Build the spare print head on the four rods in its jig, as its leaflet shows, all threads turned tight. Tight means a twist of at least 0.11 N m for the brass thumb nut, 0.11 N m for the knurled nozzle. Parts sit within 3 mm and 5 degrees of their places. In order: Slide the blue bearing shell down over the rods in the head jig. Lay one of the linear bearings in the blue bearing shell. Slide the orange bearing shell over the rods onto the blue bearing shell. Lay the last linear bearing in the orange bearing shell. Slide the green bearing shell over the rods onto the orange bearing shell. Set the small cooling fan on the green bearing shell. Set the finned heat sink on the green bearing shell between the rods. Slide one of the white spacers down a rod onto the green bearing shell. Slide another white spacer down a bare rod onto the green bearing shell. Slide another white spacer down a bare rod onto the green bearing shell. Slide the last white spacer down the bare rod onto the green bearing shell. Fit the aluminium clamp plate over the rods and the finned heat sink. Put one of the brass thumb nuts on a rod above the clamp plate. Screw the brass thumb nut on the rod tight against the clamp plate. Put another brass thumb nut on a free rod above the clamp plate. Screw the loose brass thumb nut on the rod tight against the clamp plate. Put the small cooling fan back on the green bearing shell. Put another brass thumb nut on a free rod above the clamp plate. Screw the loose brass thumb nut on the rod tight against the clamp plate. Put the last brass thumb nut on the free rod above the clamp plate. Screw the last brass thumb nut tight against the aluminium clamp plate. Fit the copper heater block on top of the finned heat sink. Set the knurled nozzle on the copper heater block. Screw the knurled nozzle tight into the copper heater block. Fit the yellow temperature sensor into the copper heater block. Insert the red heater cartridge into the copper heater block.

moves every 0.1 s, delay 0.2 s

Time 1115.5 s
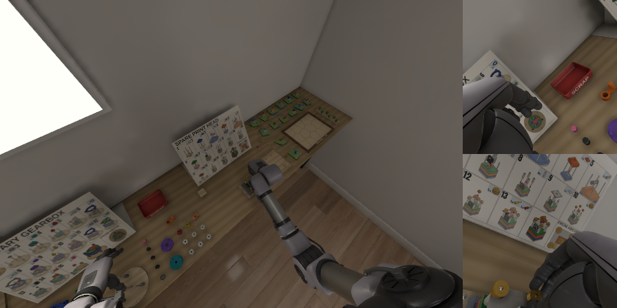C558 R529704343500600500467500595009t514536624i522561626m505559625r488542556l472539551e563657243 L405675241500600500547500412096t515512623i526395624m505394625r484394622l460398603e449651149 E472558

R500500500500494500500t503510497i499494498m500497499
R499500500500485500500t501503499i500498499m500499499
R500499500500469500500t499500500i500501500m500501500
R501498501499453500500t499500500
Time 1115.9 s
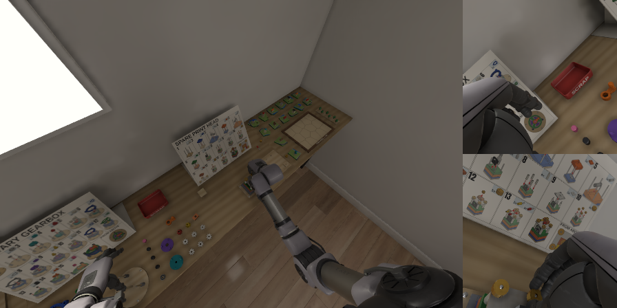C558 R529704343501600501462500592010t515536624i522562626m505559625r488543556l472540550e564657244 L405675241500600500547500412096t515512623i526395624m505394625r484394622l460398603e449651149 E472558

R501497501499444500500t499500500m500501500
R501498501499443501500t500499500i500501500m500501500
R500499500499443501500t500497500i500502500m500503500
R500499500499443501500t500495500i500504500m500505500r500499503l500499503
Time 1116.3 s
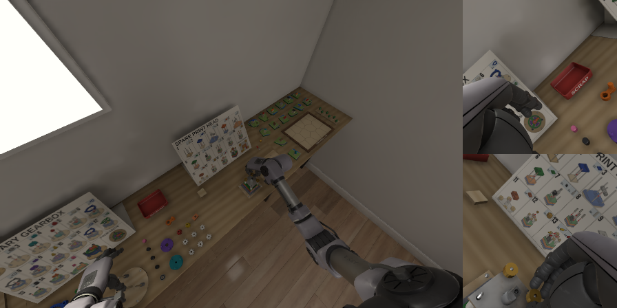C558 R529703343501600501417501556013t514534625i522564626m505560625r488543556l472540550e574654255 L405675241500600500547500412096t515512623i526395624m505394625r484394622l460398603e449651149 E472558

R500500501499443501500i500502500m500505501r500498506l500499504
R501502501499447501500i500500499m500502501r500498506l500499504
R500501501499466500500t501499500r500499505l500499505
Ri500499500r500500504
